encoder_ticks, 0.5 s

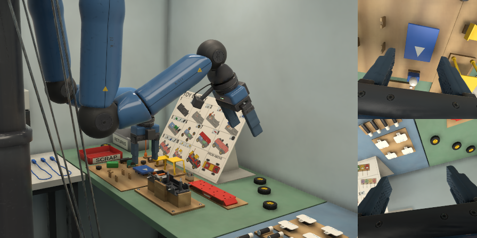R joints 11 -11 134 1 -93 -3, 439 -282 295, 50 -7 -86, 14 99 0, 94. L joints 2 0 86 1 -86 -92, 432 227 66, 0 -1 -100, 100 0 0, 72. Torso joints 831. Base. Camera -414 -1189 595, 56 80 -23, 82 -57 2
2177,1921,3573,2065,995,2015,94,2073,2050,3026,2054,1067,1001,72,831,0,0,2048

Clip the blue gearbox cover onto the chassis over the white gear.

2175,1921,3573,2064,995,2016,94,2093,2062,2978,2049,1105,980,72,831,0,0,2048
